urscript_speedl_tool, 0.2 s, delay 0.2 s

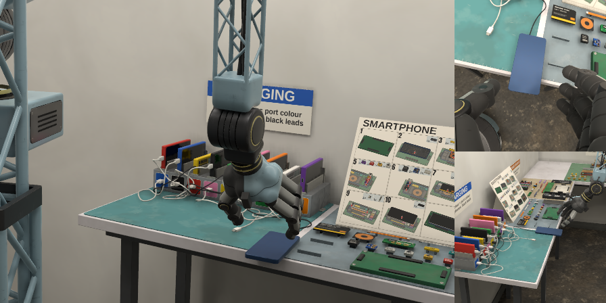R 99 399 1284, 26 78 57, 95 -10 -30, 95, tips 0 -61 176, 30 58 178, 0 58 179, -30 58 178. Camera 495, 1 20 98, 100 -5 0

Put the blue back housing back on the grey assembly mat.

speedl(in_tool([-0.028, -0.003, 0.018, -0.01, -0.01, 0.08]), a=5)
rq_move(94)
set_thumb([0.000, 0.000, 0.000])
set_index([0.000, 0.000, 0.000])
set_middle([0.000, 0.000, 0.000])
set_ring([0.000, 0.000, 0.000])
